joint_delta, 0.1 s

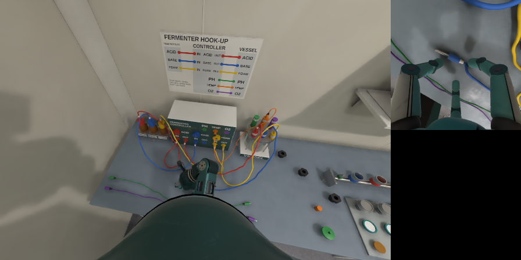R joints 11 -4 110 45 -112 89, 342 28 30, 0 5 -100, 8 -100 -5, 57, tips 0 -37 152, 32 18 153, -32 18 152. Torso joints 777. Base. Camera 106 -1 815, 61 -1 -79, -1 -100 0

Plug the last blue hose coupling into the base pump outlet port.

R500499496499503497501t500500500i500500500m500500500 B500500500
